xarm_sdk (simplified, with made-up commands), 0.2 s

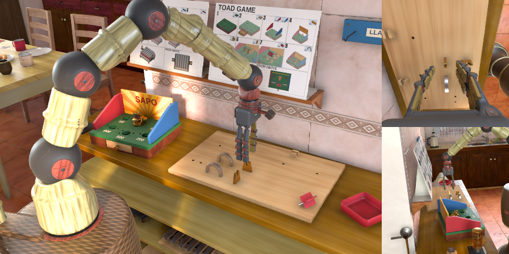R 507 -422 98, 0 1 -100, -94 34 0, 61. Base. Camera -698 -598 829, 85 27 -46, 27 -96 -6
arm.set_servo_cartesian([506.9, -421.9, 98.0, 180.0, 0.8, -109.6])
arm.set_gripper_position(392)
base.move(0.0, 0.0, 0.0)

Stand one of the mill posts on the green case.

arm.set_servo_cartesian([507.7, -421.8, 92.0, 180.0, 0.4, -109.7])
base.move(-0.2, -0.2, 0.0)
